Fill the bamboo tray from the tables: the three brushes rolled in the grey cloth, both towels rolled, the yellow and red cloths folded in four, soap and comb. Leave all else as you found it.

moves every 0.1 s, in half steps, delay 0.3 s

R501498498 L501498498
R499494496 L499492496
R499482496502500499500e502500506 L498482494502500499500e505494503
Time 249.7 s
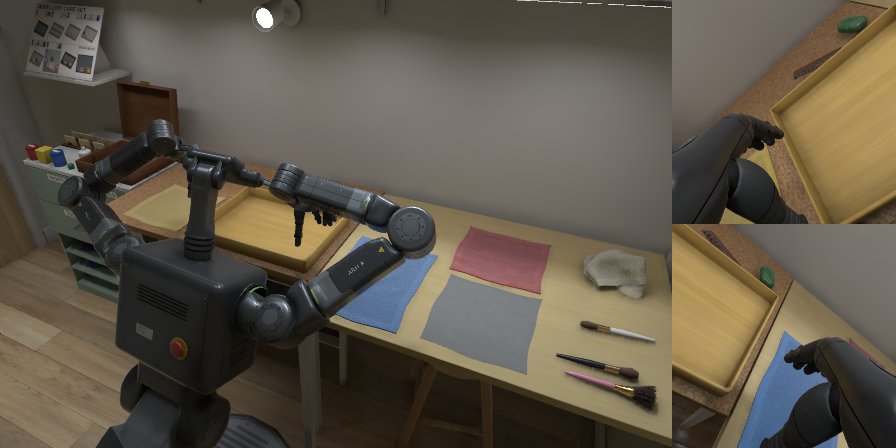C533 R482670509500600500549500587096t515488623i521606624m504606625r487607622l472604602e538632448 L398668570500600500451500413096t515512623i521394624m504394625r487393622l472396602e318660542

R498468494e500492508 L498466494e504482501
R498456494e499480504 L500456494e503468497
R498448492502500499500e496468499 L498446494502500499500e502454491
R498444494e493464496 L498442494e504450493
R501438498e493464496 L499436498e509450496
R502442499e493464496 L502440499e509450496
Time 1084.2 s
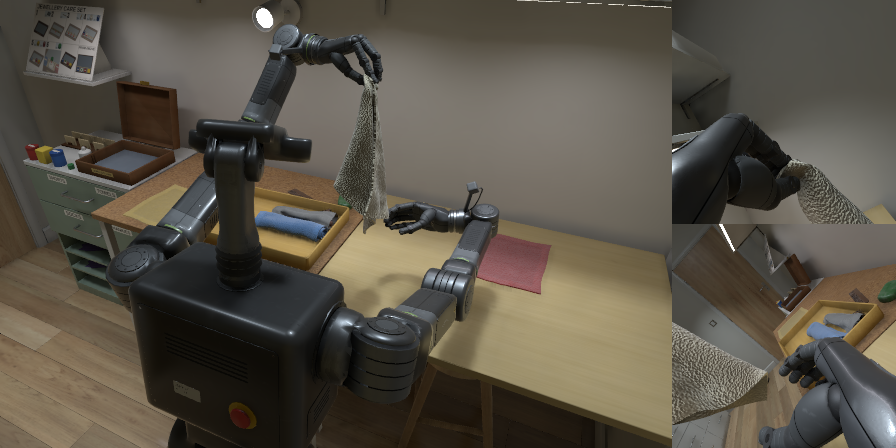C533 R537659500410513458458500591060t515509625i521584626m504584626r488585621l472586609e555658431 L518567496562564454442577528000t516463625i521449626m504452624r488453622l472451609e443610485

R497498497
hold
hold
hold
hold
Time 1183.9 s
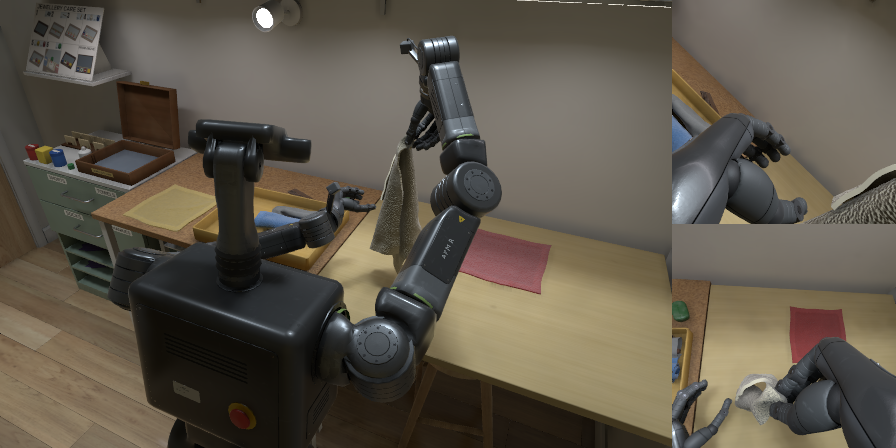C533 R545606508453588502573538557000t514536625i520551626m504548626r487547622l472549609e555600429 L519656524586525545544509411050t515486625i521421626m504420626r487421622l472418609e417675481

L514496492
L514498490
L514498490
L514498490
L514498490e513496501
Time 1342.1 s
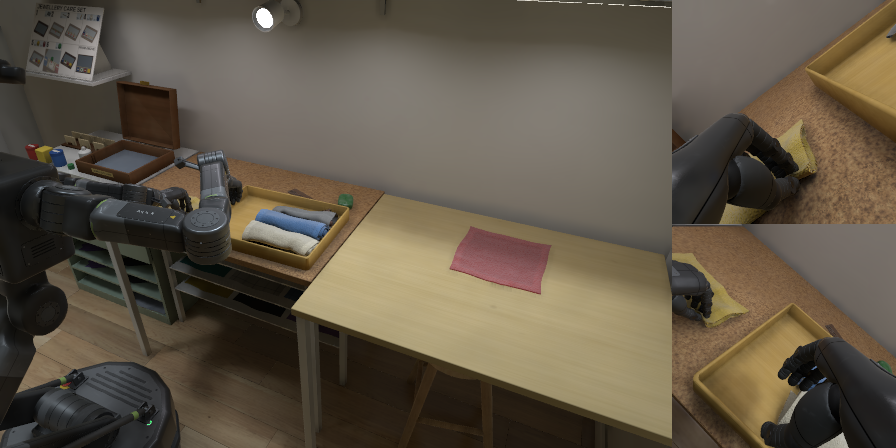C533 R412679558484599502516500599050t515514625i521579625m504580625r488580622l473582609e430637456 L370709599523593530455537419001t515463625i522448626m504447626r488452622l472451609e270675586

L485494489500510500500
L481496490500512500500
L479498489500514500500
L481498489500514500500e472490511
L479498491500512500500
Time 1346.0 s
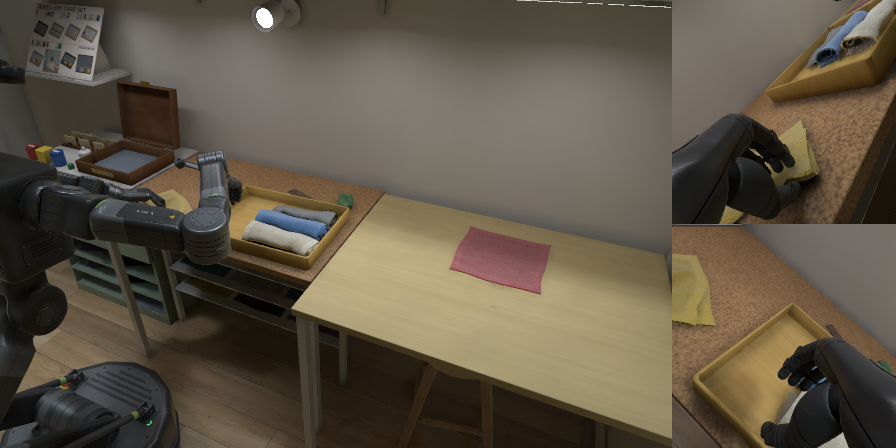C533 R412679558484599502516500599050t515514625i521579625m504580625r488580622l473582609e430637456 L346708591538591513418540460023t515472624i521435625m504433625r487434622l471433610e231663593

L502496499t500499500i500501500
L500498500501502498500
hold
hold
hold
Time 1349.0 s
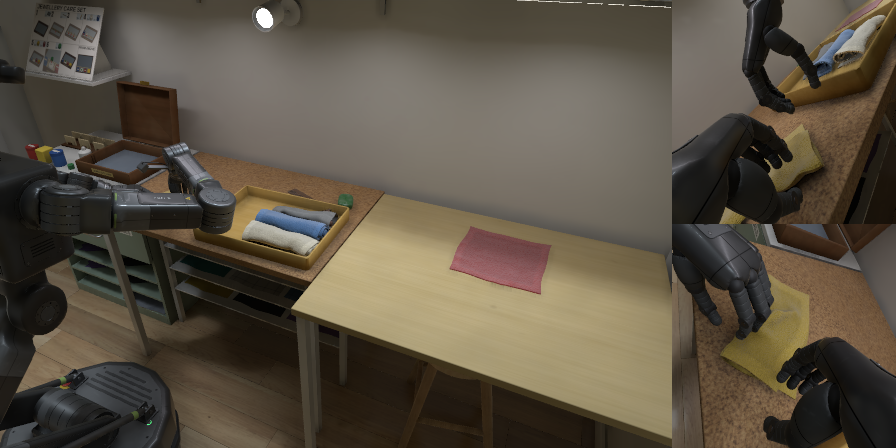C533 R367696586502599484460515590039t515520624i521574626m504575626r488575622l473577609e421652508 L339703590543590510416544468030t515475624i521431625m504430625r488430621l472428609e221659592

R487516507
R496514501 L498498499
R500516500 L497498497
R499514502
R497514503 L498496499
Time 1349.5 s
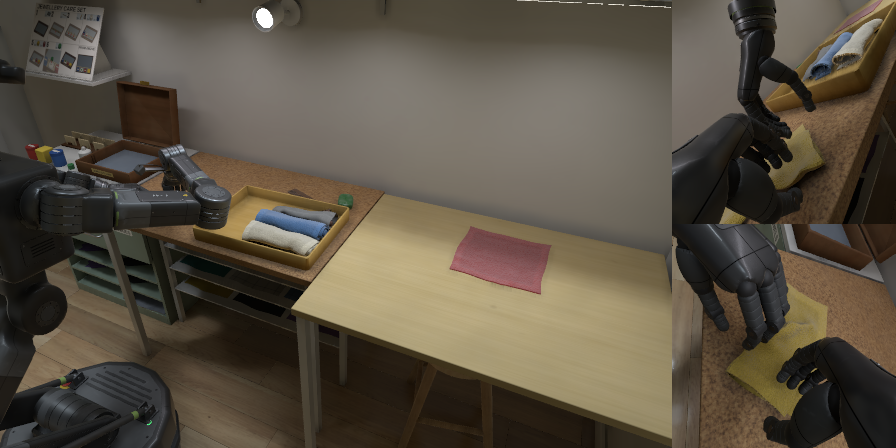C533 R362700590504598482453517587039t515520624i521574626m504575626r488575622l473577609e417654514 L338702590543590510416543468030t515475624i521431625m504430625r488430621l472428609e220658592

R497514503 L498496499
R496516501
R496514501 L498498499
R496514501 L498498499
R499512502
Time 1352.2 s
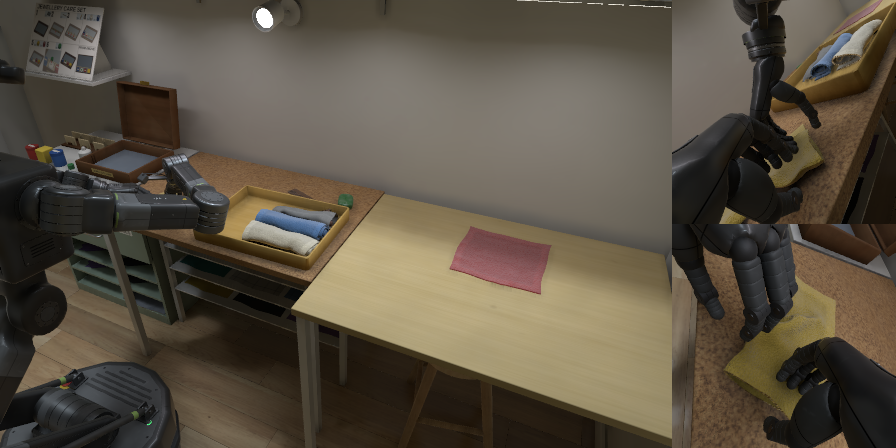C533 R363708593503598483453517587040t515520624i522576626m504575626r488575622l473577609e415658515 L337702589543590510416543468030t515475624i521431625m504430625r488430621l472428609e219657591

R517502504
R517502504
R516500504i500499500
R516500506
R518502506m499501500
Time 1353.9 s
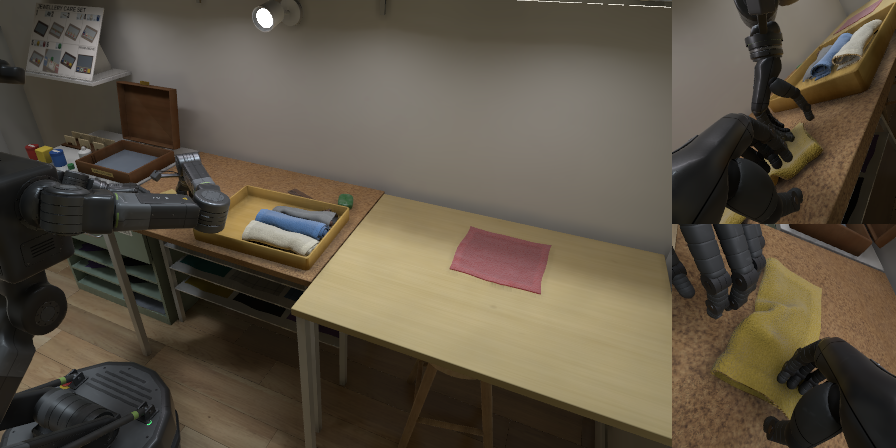C533 R371708596503598483453517587039t515520624i520573625m504575626r488575622l473577609e416658515 L337702589543590510416543468030t515475624i521431625m504430625r488430621l472428609e219657591

R509498504m499500500
R512498505i500501500
R510498506
R510498506
R509498504m501500500
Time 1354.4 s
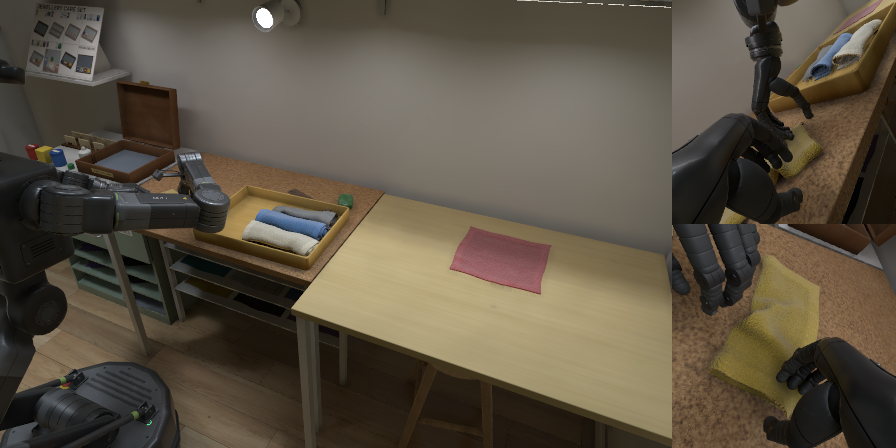C533 R372708597503598482453517587039t515520624i521574625m504574625r488575622l473577609e416657515 L337702589543590510416543468030t515475624i521431625m504430625r488430621l472428609e219657591

R509498504
R509498504
hold
hold
hold
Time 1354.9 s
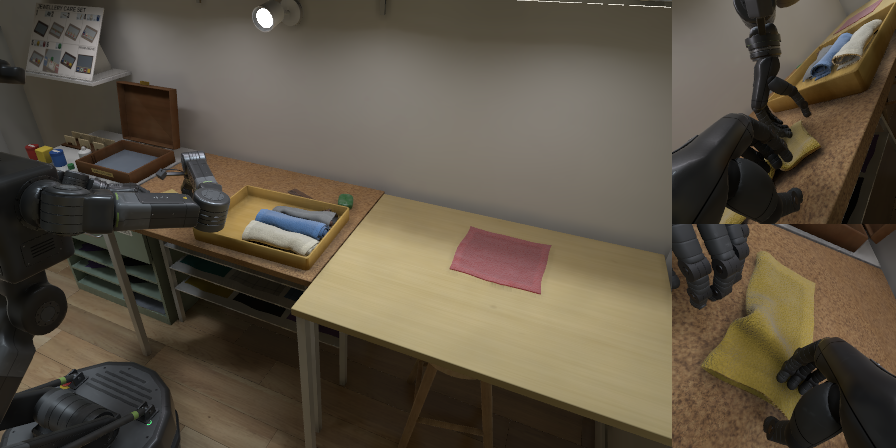C533 R375707599503598482453517587039t515520624i521574625m504574625r488575622l473577609e416657515 L337702589543590510416543468030t515475624i521431625m504430625r488430621l472428609e219657591

hold
Rm499500500
R501500498
Ri499501500
hold
R501500498
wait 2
L509498502t500504500i500497500m500497500r500497500l500497500e512496505
L517500504500498500500t500506500i500494500m500494500r500494500l500494500e520500507
Ri501500500 L524500504502496499500e525504508
L523500502500496500500e526510506
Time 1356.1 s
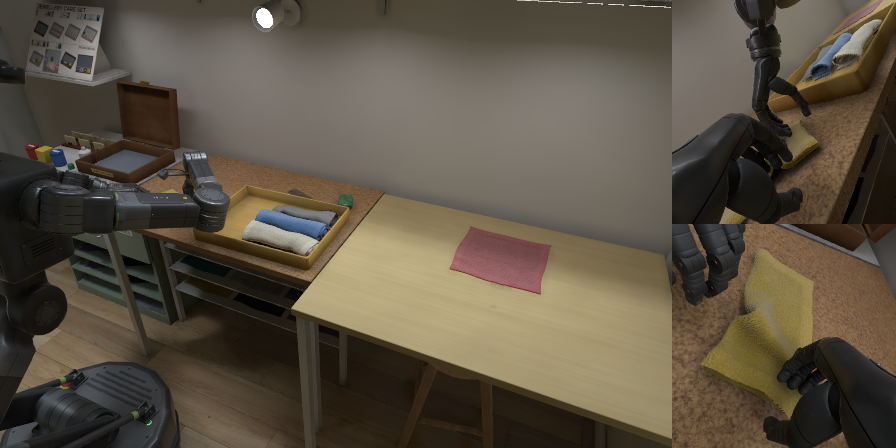C533 R375708599503598483453517587040t515520624i520575625m504574625r488575622l473577609e416657515 L337702589543590510416543468030t515475624i521431625m504430625r488430621l472428609e219657591

Ri501499500m501500500 L521500503500496500500e524510506
L523498502500496500500
Ri500499501 L522500505502494499500
R499498498 L524498504
L522500505500496500500
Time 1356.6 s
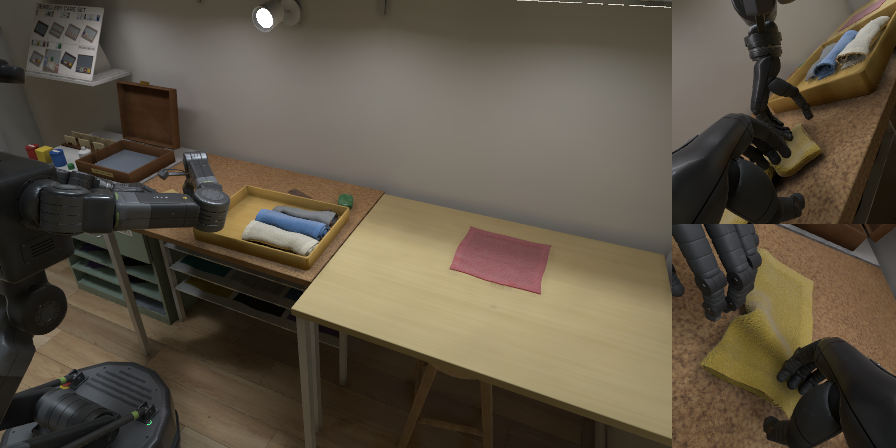C533 R376708599503598483453517587040t515520624i521575625m504574625r488575622l473577609e416657515 L342702591542590511417543466041t515481624i521425625m504424625r488424621l472422609e225659593

Rm500500501 L524498504500496500500
Ri500499499 L522500505500494500500
Rm499500501 L521500503
Ri499499499 L521500503500496500500
L521500503500496500500
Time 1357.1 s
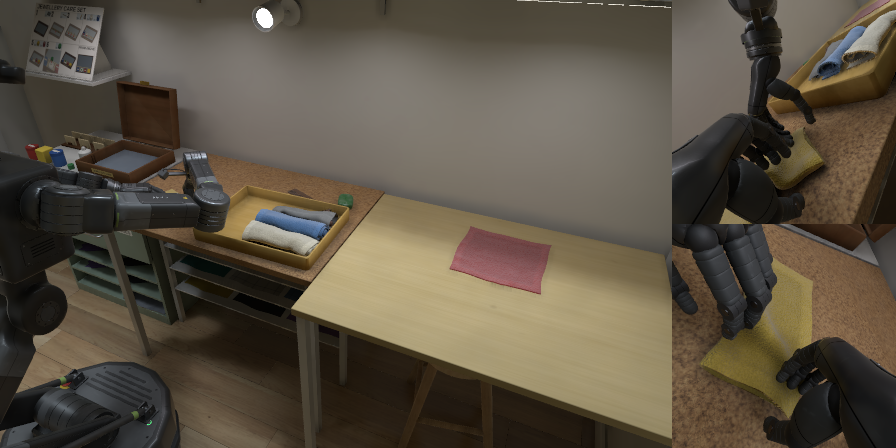C533 R376708599503598483453517587040t515520624i521575626m504574625r488575622l473577609e416657515 L348703592542590513418544463041t515481624i521425625m504424625r488424621l472422609e232661594

Rm500501500 L515504502501496498500
L509510502
L504514499501500498500
L504512499501500498500
L504512499501500498500
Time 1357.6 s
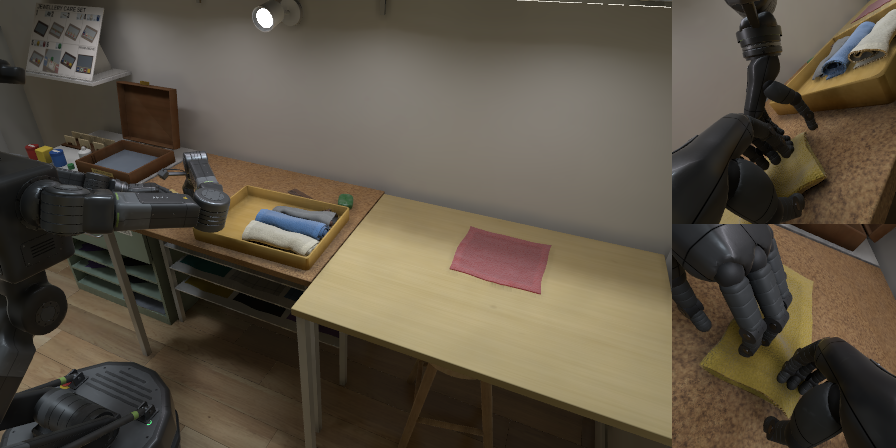C533 R376708599503598483453517587039t515520624i521574625m504574626r488575622l473577609e416657515 L353703593542590514419544460041t515481624i521425625m504424625r488424621l472422609e236663594

Ri501500500m500500499 L504512499503500495500
L504508501503500495500
L504502501503500495500
Ri500501500 L507500502503500495500
L509500504504500493500
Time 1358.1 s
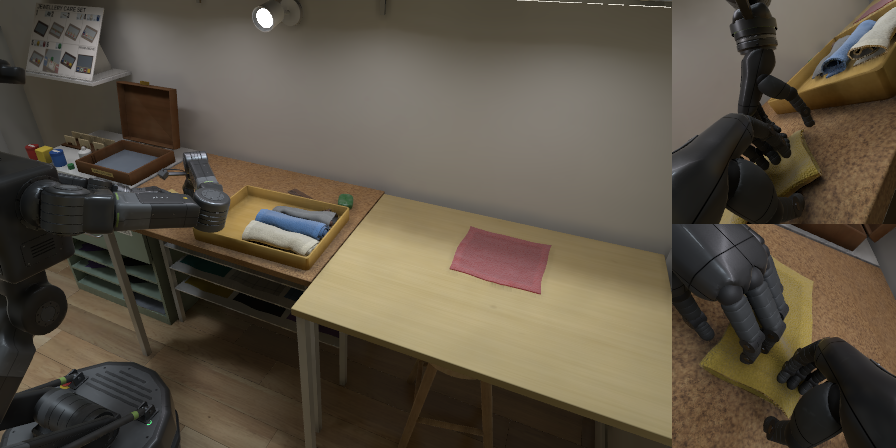C533 R376708599503598483453517587039t515520624i521574625m504574625r488575622l473577609e416657515 L354707593544588516421546461041t515481624i521425625m504424625r488424621l472422609e236667592

Rm500500501 L507500504504500493500
L507500502502500493500t501501501
hold
Ri500501501 L502502499501500498500
hold
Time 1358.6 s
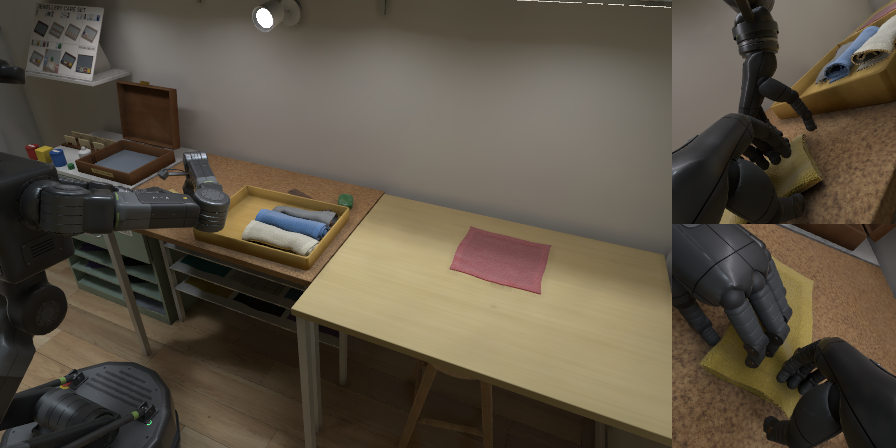C533 R376708599503598482453517587039t515520624i521574625m504575625r488575622l473577609e416657515 L356707594548586518423551462042t515481624i521425625m504424625r488424621l472422609e236670591

hold
hold
Ri500501500 L500506500501500498500t500494500i500504500m500505500r500505500l500506500
L500508500503500495500e498510492
L501512502502498493500i500504500m500505500r500505500l500506500
L502510501504498493500t500495500i500504500m500505500r500505500l500506500
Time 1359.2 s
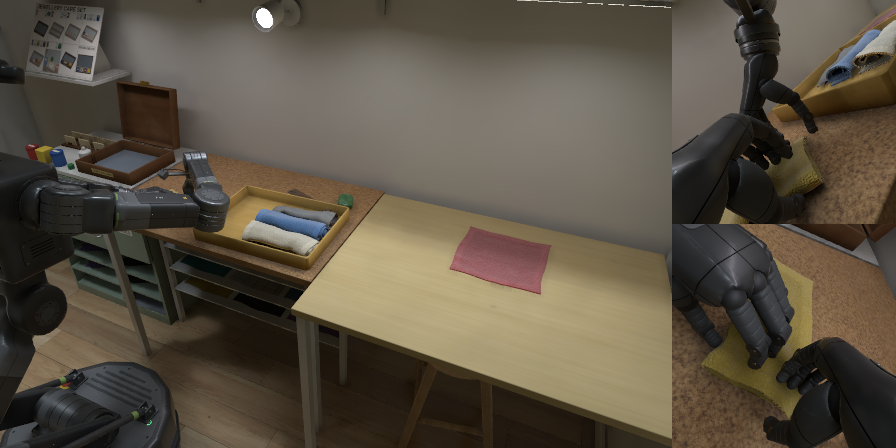C533 R376708599504598483453517587039t515520624i521574626m504575625r488575622l473577609e415657515 L356706594550585518424553463042t515482625i521425625m504424625r488424621l472422609e236671590

L502512499505500495500t500496500i500504500m500505500r500505500l500505500
L502512499505500495500t500497500i500504500m500505500r500505500l500505500
Ri500502499 L501510502t500497500i500504500m500505500r500505500l500505500
Lt499498500i500504500m500505500r500505500l500505500
Rm499500500 Li500504500m500505500r500505500l500505500
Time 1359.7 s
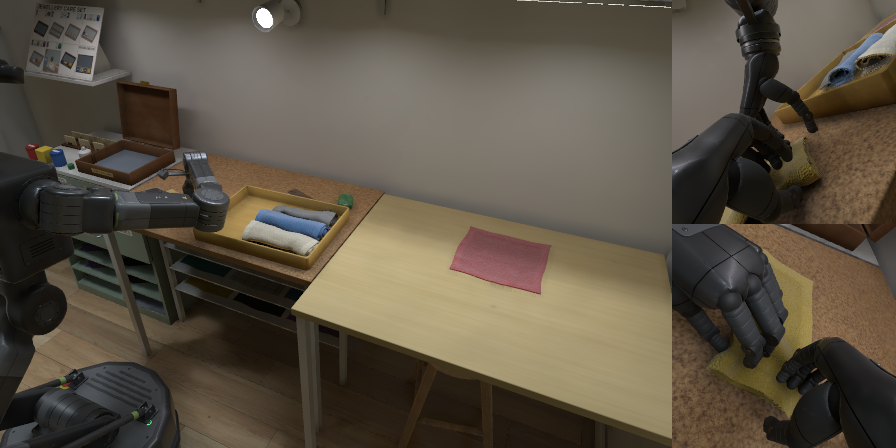C533 R376708599504598483453517587039t515520624i521574626m504575625r488575622l473577609e415657515 L357708595554582521426557464023t516471624i521432625m504433625r488433621l472432609e235675587

Lt499499501i500504500m500505500r500505500l501505500
Li500504500m500505500r500505500l501505500
Ri500501501 Lt499499501i500505500m500505500r500505500l500505500
Lt499497500i500505500m500505500r500505500l500504500
Lt499497500i500505500m500505500r500505500l500504500
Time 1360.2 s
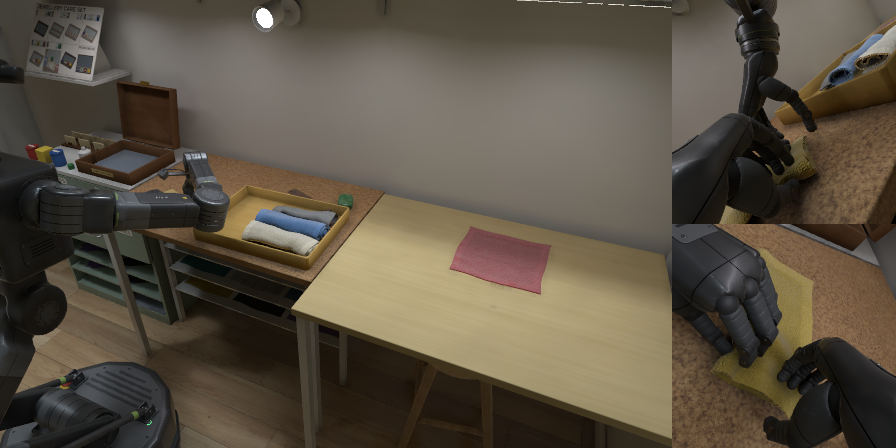C533 R376708599503598483453517587040t515520624i521575625m504574625r488575622l473577609e415657515 L357709595555581521427558464013t516466624i521437625m504439625r488439621l472438609e235676587

Rm501500500 Lt499497500i500505500m500506500r500505500l500505500
Lt499497501i500505500m500506500r500505500
Ri501500500 Lt499496500i500506500m500507499r500505500l500505500
Lt499500500i500507500r500505500l500504500
Li500508498m500506498
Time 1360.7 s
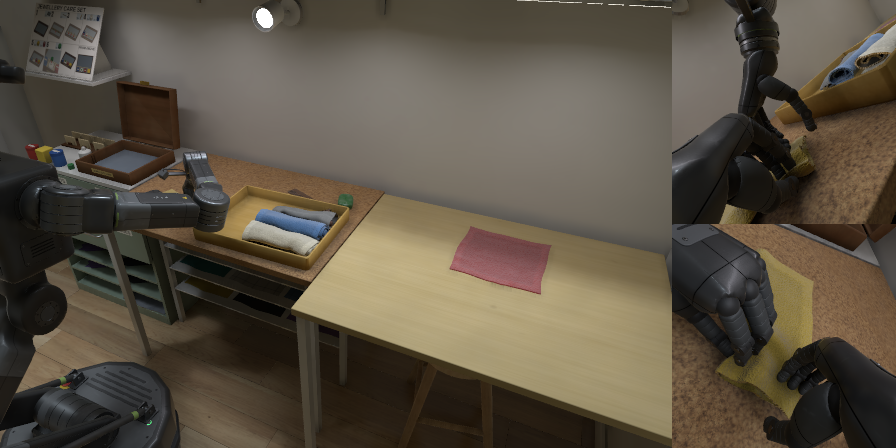C533 R376708599503598483453517587040t515520624i521575626m504574625r488575622l473577609e415657515 L357709595555581521427559464003t516463624i521444626m504447626r488447622l472446609e235676587

Ri499500500 Lt500493498i499506498m501505498
L498504499t500485496i499508497m501506497
Lt501478493i499510496m501507496
Lt502477492i499511496
R499496498m499499500 L495500497500500500500
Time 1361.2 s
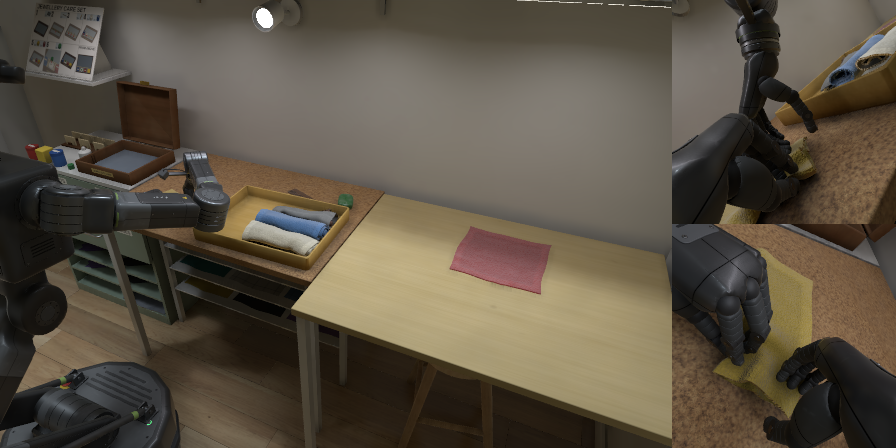C533 R376708599503598483453517587040t515520624i521575625m504575625r488575622l473577609e415657515 L357709595555581521427559465001t516464625i521448626m504450627r487453622l472451609e235676587

R501490498502500501500i500499500 L493496496t501477492m501508496
R501488498 L490494494499500498500i498512495
R501488498502500501500 L490492494
R498488499502500501500m500501500 L490490492501500498500
R499486498505500503500 L490488494
R504488493508502508500 L493488496501500498500
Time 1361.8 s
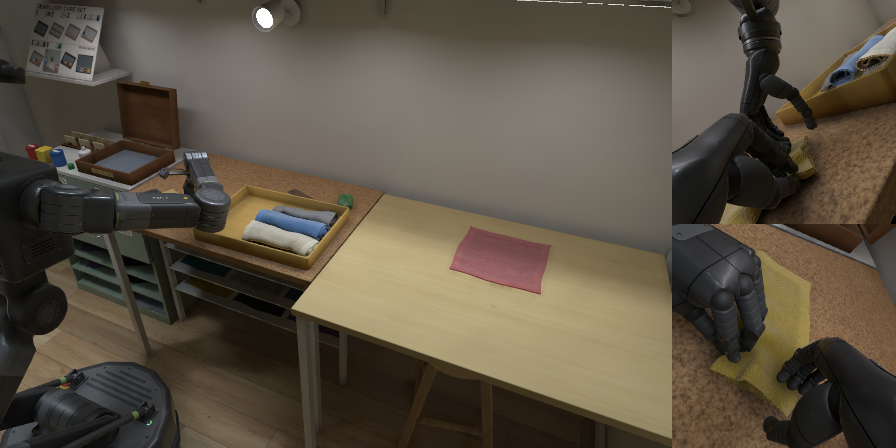C533 R376706599503599484453516587039t515520624i521574625m503574625r488575622l473577609e416657514 L356708594555581521428559464000t515463626i521447626m504449627r487453622l472451609e234676586

R511490485512502513500 L495486497503500495500
R513494480513502517500 L497484497503500495500
R513494480513502519500 L497482497503500495500
R512494482513502519500 L498482499503500495500
R510494483513502519500e516508457 L498484499503500495500
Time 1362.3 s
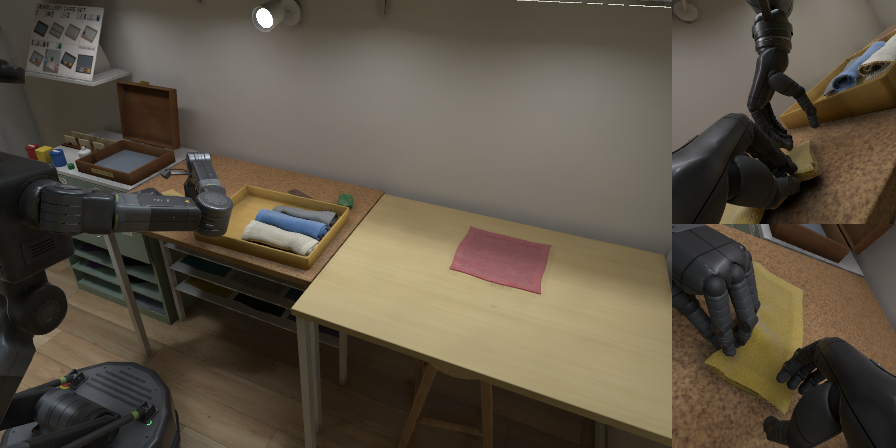C533 R377704597495599491453505588039t515520624i521574625m503575625r488575622l473577609e419658508 L354705593558579523429562465000t515463626i521447626m505449627r487453622l472451609e231677585

R500498484513500519500 L498484499
R492502484513500517500 L498482499501500496500
R486506485513498517500 L498480499
R484506486513498517500 L499480498501500496500
R484506488515498517500 L499482498503500497500
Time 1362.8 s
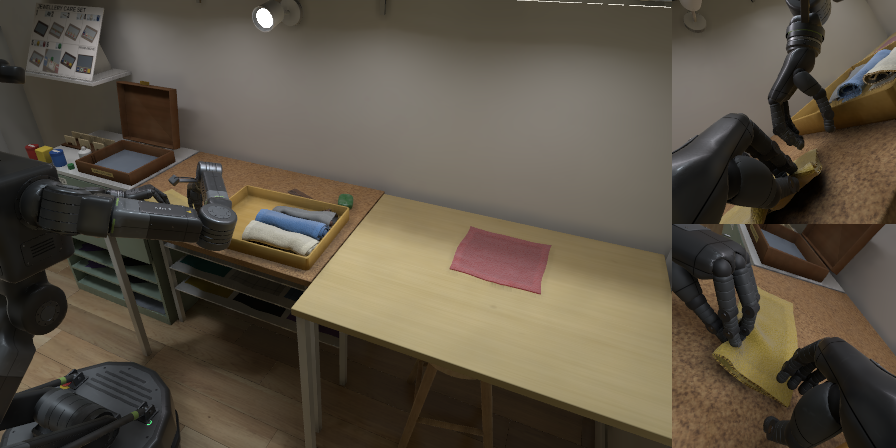C533 R378704593479598503455488588039t515520624i521574625m503575625r488575622l473577609e422661497 L354701593560576524432565466000t515463626i521447626m505449627r487453622l472451609e230676585

R486506487512500515500 L498484499
R490502492509500510500 L498488499501500498500
hold
hold
hold
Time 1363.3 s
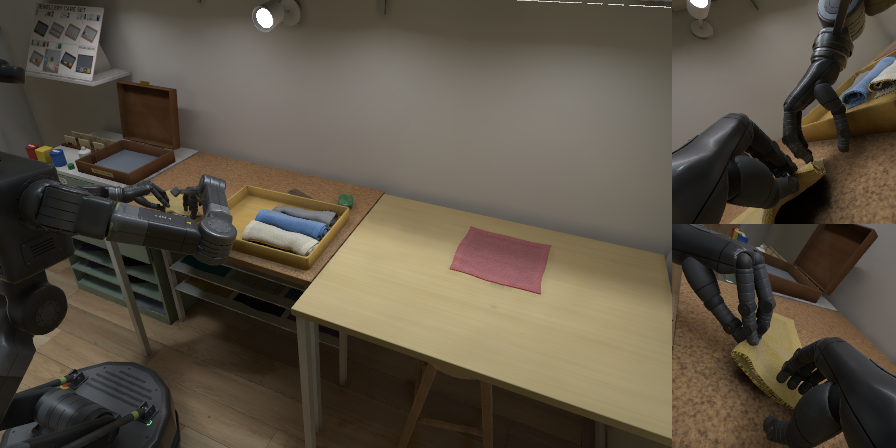C533 R375705591467594512456473586039t515520624i521574625m503575625r488575622l473577609e422665491 L354698593562575525433566467000t515463626i521447626m505449627r487453622l472451609e230676585

hold
R499498498
R498498499t500496500i500504500m501503500r500503500l500503500
R492500502501500502500t500495500i500505500m501505500r500505500l500505500
R486502504501498504500i500505500
R483502506 L498496499
R483500506503500503500
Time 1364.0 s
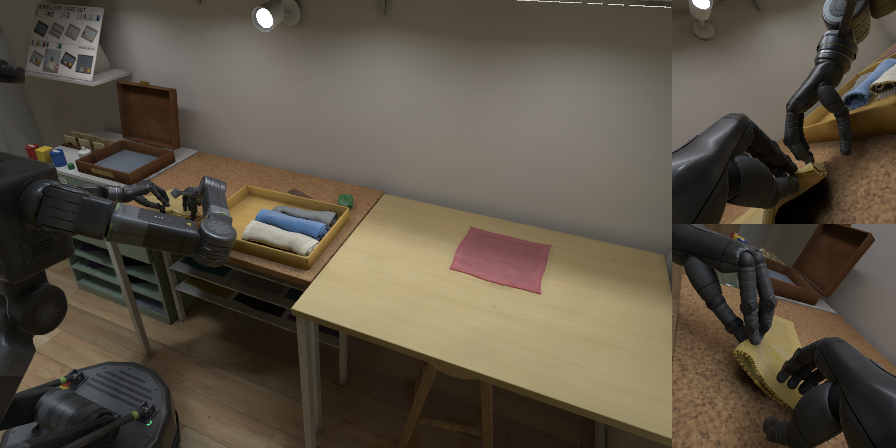C533 R374705591466593513456472586043t515518624i521576625m504576625r488576622l473578610e422666490 L354698593562574525433567467000t515463626i521447626m505449627r487453622l472451609e229676585

R483500506503500503500 L498494499501500498500
R485502506503500503500 Le501498502
R485500506503498503500
R485502506503498503500 L500496500
R487502505503500503500 L500496500501500498500
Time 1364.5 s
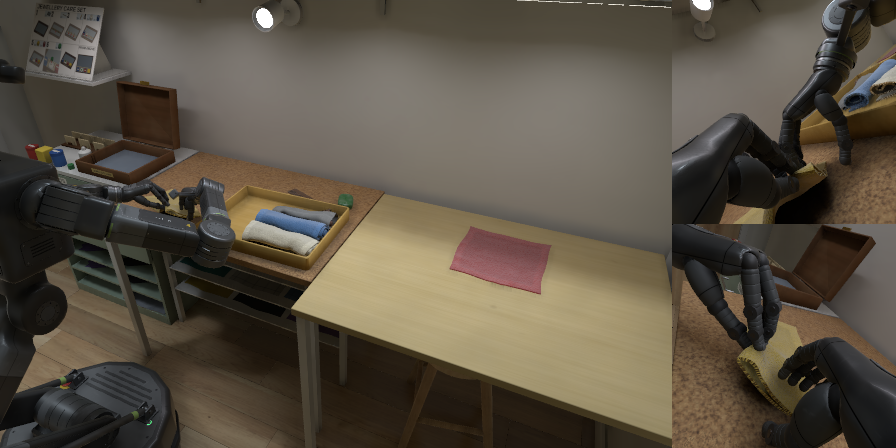C533 R370706593463592514457469585049t515515624i521579625m504580625r488579622l473582609e421668492 L354697593563573525434568467000t515463626i521447626m505449627r487453622l472451609e229676585

R489504505
R491504504502500501500 L498496499
R491504506504500501500
R491504506 L498494499501500498500
R491504506502500501500
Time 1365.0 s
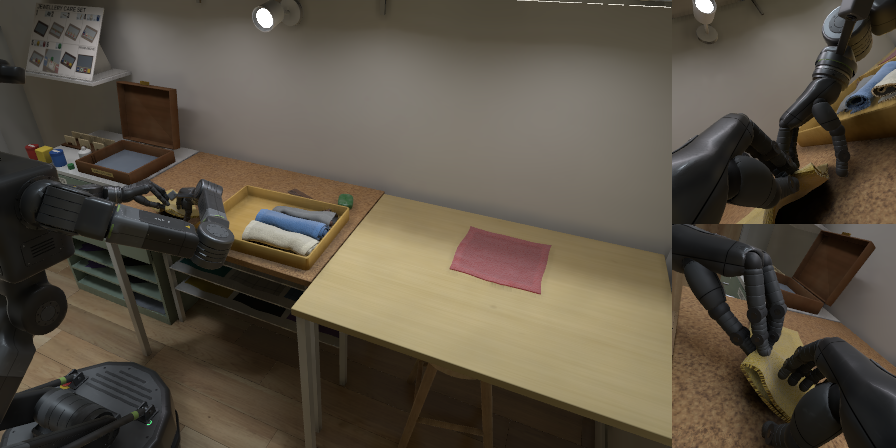C533 R367707595461591516457467584049t515515624i521579625m504580625r488579622l473582609e419670494 L354697593564573526435569468000t515463626i521447626m505449627r487453622l472451609e229676585

R489504507505500503500
R490504509505500505500
R490506509507500504500t500503500
R490506509507500504500
R490506509507500504500t500504500
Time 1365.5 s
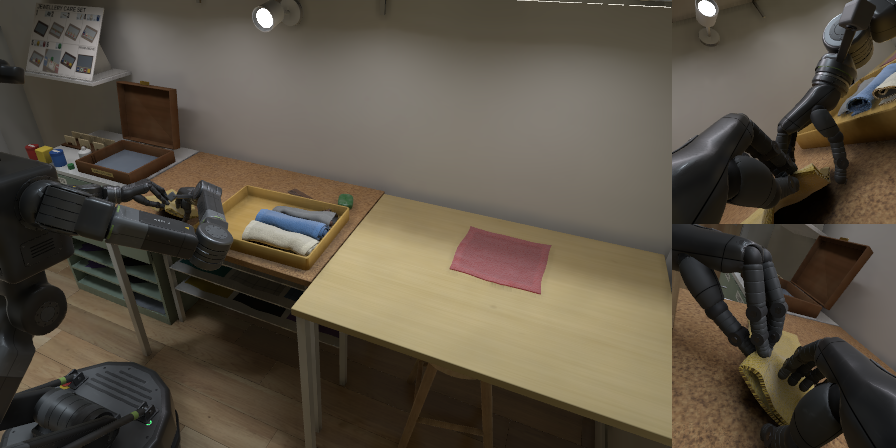C533 R366707597460590519458463583052t515512624i521579625m504580625r488579622l473582609e418672494 L354696593564572526435569468000t515463626i521447626m505449627r487453622l472451609e229677584

R488504509507500504500
R488504509t499504500
R490504509507500502500
R492504508507500502500
R491502506507500502500t498502500
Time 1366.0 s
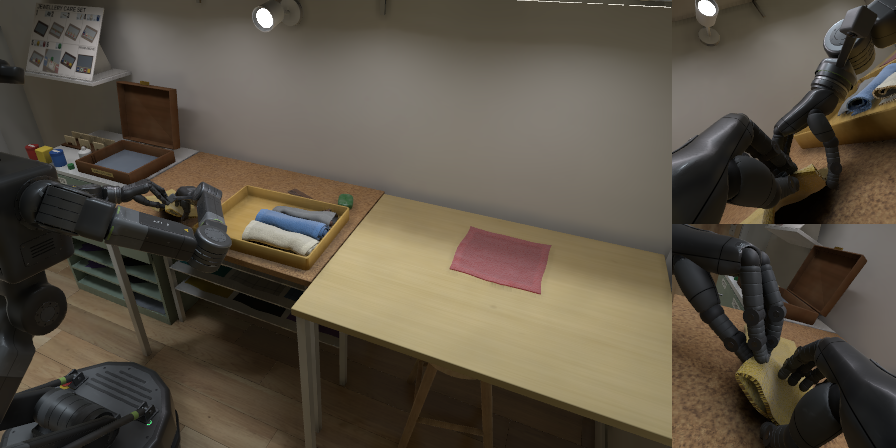C533 R365707599457587523459458581051t516514624i521579625m504580625r488579622l473582609e417674495 L354696593564572526435569468000t515463626i521447626m505449627r487453622l472451609e229677584

R491502506505498503500
R492502508505500503500
Rt498501501
R496502501502500501500
hold
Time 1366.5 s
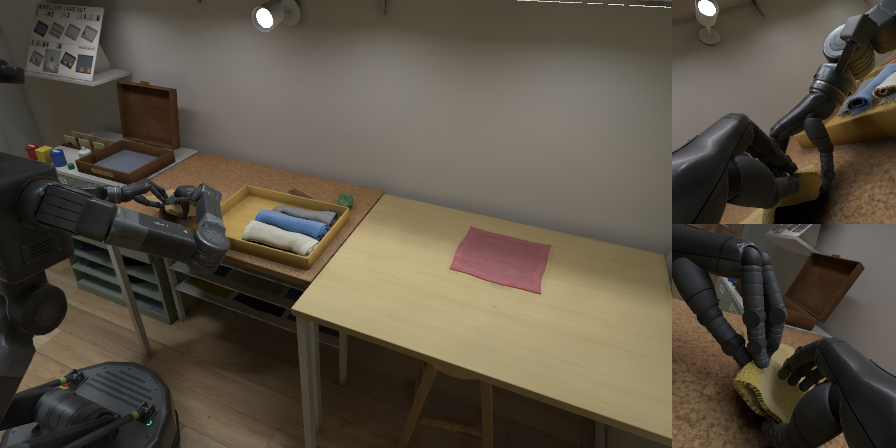C533 R363707602455585527459454579049t516516624i521579625m504580625r488579622l473582609e415676496 L354696593564572526435569468000t515463626i521447626m505449627r487453622l472451609e229677584

Rt497500500
Rt497502500i500499500r500499500l500501500
R496506501t499506499i500495500m500495500r500495500l500496500
R498508501
Ri500495500m500495500r500495500
R499502498t499503500i500495500m500495500r500495500l500496500
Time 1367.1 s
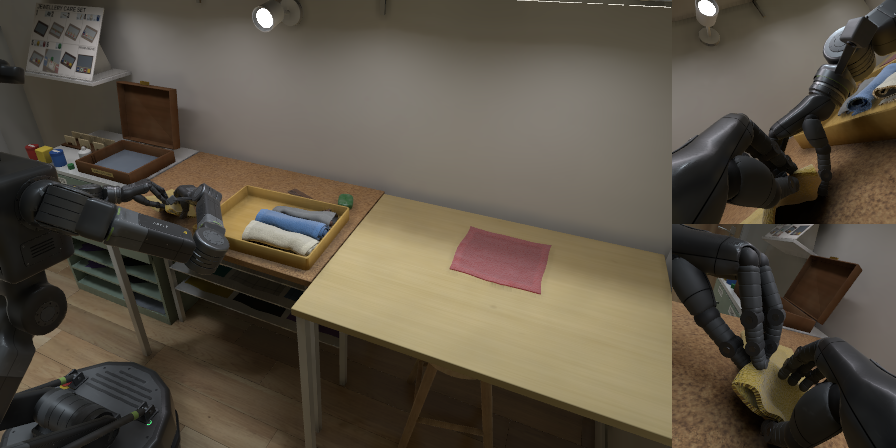C533 R363707602455585527460454579048t515516625i521579625m504580625r488579622l473582609e414676496 L354696593564572526435569468000t515463626i521447626m505449627r487453622l472451609e229677584

R499500496t499503500i500495500m500495500r500495500l500496500
R501498496502500501500i500495500m500495500r500495500l500496500
Rt499503500i500495500m500495500r500495500l500496500
R501496496t499503500i500494500m500495500r500495500l500496500
R501496496502500499500t500504500i500494500m500495500r500495500l500496500
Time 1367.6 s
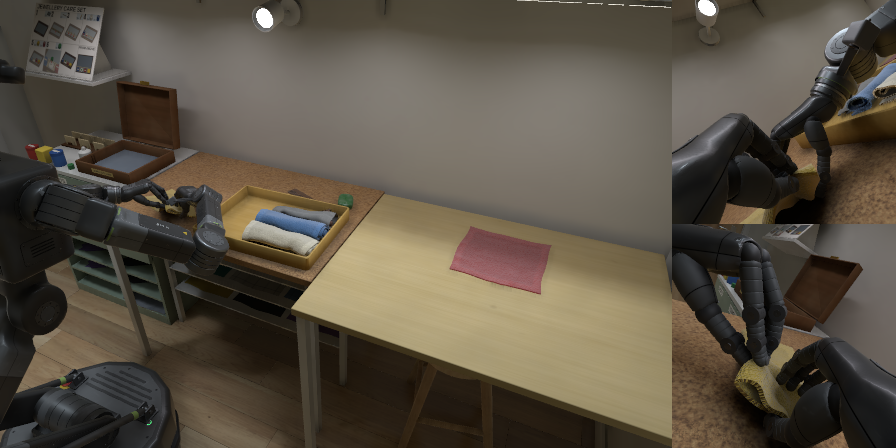C533 R363708602455585527460453579033t516523624i521571626m504571625r488571622l473575609e414677496 L354696593564572526435569468000t515463626i521447626m505449627r487453622l472451609e229677584

R501496496t500504500i500494500m500495500r500495500l500495500
R501496496t500504500i500494500m500495500r500495500l500495500
Rt500504500i500494500m500495500r500495500l500495500
Rt500505500i500493500m500495500r500495500l500495500
Rt500505500i500493500m500495500r500495500l500494500
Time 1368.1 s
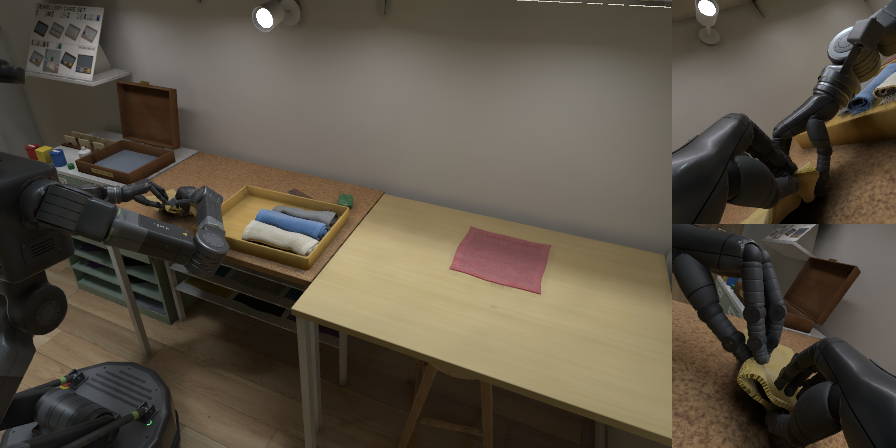C533 R364707601455584529460452578021t515527624i521563626m504564625r488563622l473569609e414677495 L354696593564572526435569468000t515463626i521447626m505449627r487453622l472451609e229677584

Rt500506500i500492499m500495500r500495500l500494500
Rt500507500i500491499m500494500r500494500l500494500
Rt499508499i500491498m500494499r500494500l500494500
Rt499504499i500491498m500494499r500494500l500494500
Ri500495498m500493499r500494499l500494500
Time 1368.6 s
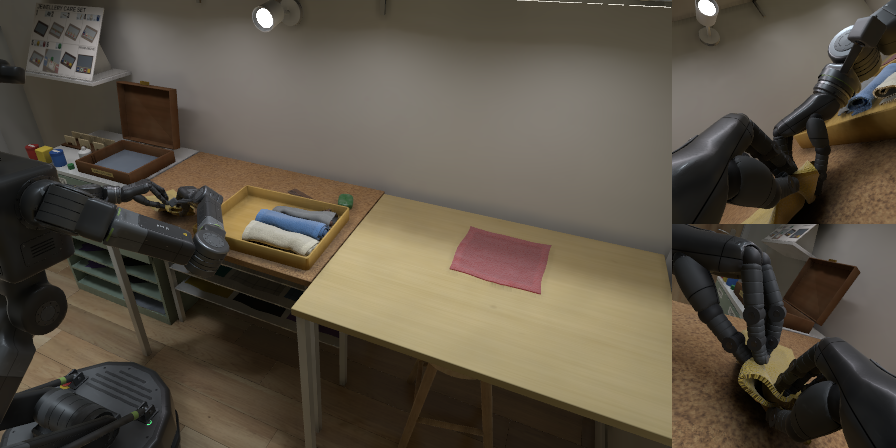C533 R364707601455584529460452578012t516530625i521556627m504557626r488556622l473560610e415677494 L354696593564572526435569468000t515463626i521447626m505449627r487453622l472451609e229677584

Rr500495499l500494500
Ri499497499m500493499l500495500
Rt499512497i499494498m500498498
Rt500518495i499490497m500497497
Rt501525492i498487495m500495496
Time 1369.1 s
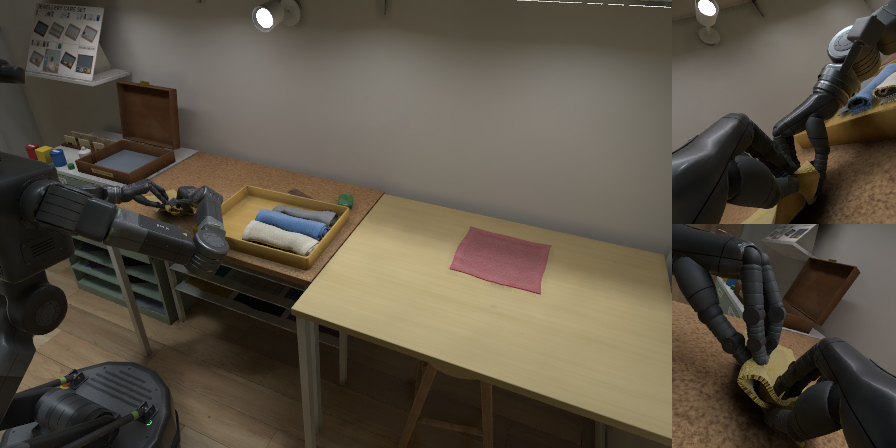C533 R364707601455584529460452578009t516528626i522554626m504551627r487548622l472551610e415677494 L354696593564572526435569468000t515463626i521447626m505449627r487453622l472451609e229677584

Rt501524492i498487495
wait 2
R499496498
R501492498499500498500e509486502 L495496497
R501488498499502496500e513480503
R503486497497502495500e511480503 L495496497
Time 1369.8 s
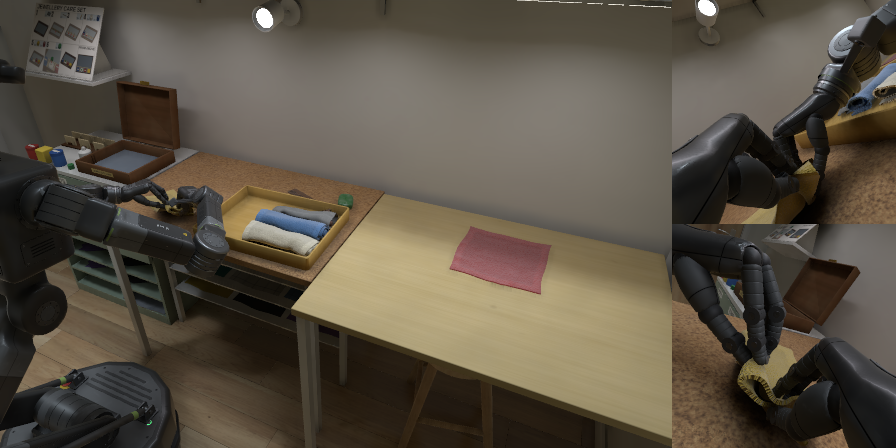C533 R364707601454584529460452578006t515531625i520552626m503552626r487548622l472549610e415677494 L354696593564572526435569468000t515463626i521447626m505449627r487453622l472451609e229677584

R503486495497502495500 L495496497
R503486495497502495500 L493496496
R501486498497502495500 L493496496
R504480501496502493500 L495494497
R504478501494500493500
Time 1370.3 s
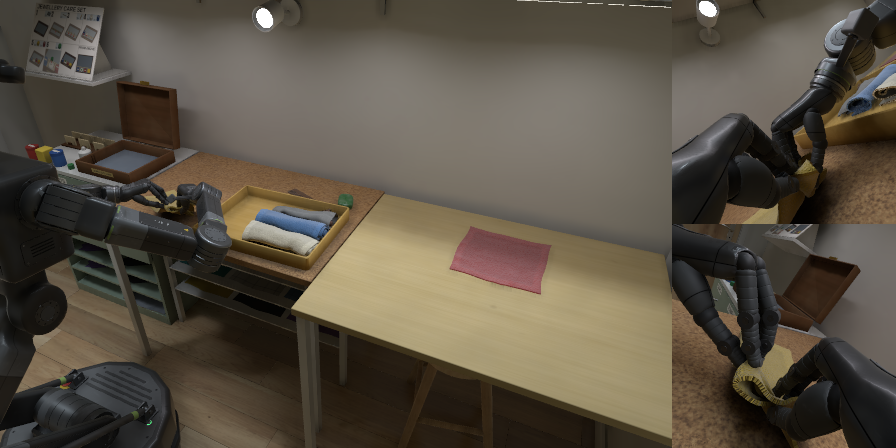C533 R365705600458587527459455580006t515531625i520552626m503552626r488547621l472549610e417673494 L353696593565572526435569468000t515463626i521447626m505449627r487453622l472451609e228677584

R505476503494500493500 L495494497
R502478501495500495500 L495494497
R503478503495502495500 L495494497
R502478501494502493500 L495494497m500509495
R503478503494502493500 L495494497
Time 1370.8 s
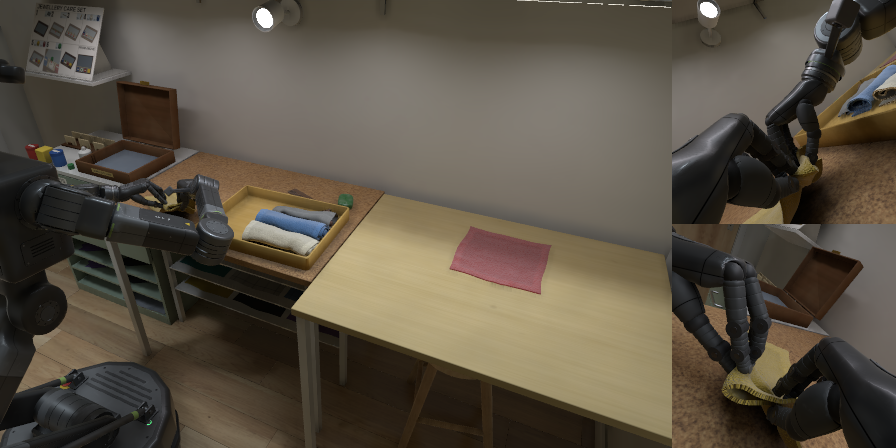C533 R366701601462590524458461582005t515532625i520552626m503552625r488547621l472549610e419669496 L353695593565572526436569468000t515463626i521447626m505449627r487453622l472451609e227676584

R502482501 L495496497
R502490499498500499500 Lt502476491
hold
hold
hold
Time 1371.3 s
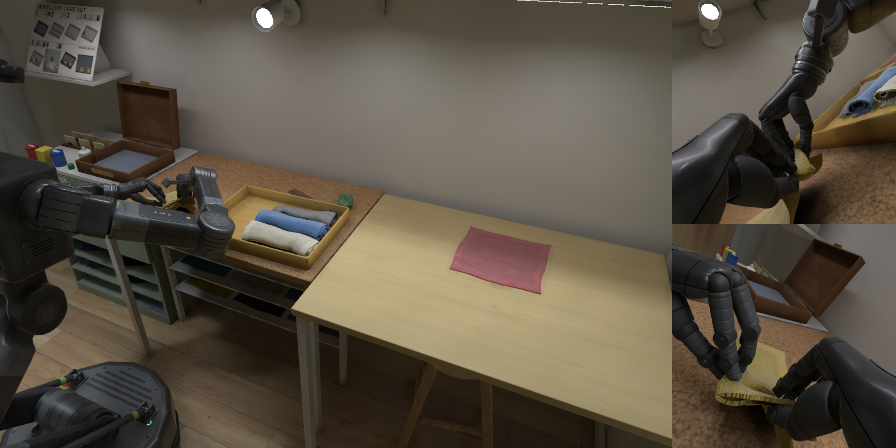C533 R367697601466592520457466584005t515532625i520552626m503552625r488547621l472549610e420665499 L352694592565572526436570468000t515463626i521447626m504449627r487453622l472451609e227676584

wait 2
L495500497t502481493i500509496m501505496r500497500l500497501
L493500496t501497498i501496500m500493499r499488501l498488502
L490500494t500513499i500483501m500482499r499478502l499478501
L490500494t500517499i500479500m500480499r500479500l501476500
L493498496t500519499i499479498m500482499r501486499l502484499
R498496499 L495498495t500510499i500489497m500491499r501491498
L495498495t500503500i500496499l501497499
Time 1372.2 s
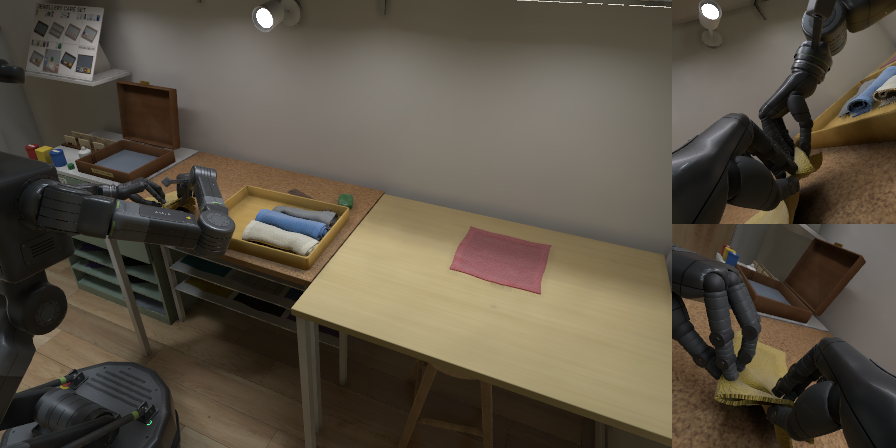C533 R367697601466592520457466584005t515532625i520552626m503552625r488547621l472549610e420665499 L351694592564572526435569468013t515467625i521440628m504438626r487438623l470436611e226676584

L493498496
L493498496
L493498496i500501500
L493500496
L493500496
